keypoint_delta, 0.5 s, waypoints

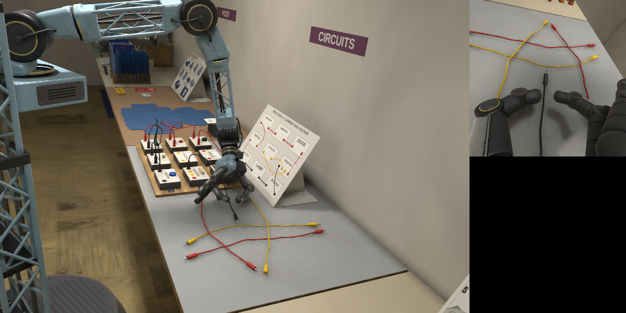R 47 673 1180, 11 61 -78, -95 -16 -26, 20, tips 0 -23 158, 30 125 157, 0 21 160, -30 118 163. Base. Camera 712, 3 39 92, 100 -8 0

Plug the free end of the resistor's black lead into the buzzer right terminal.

R504506487494499498502500501t500500500i500500500m500500500r500506494 B500500500
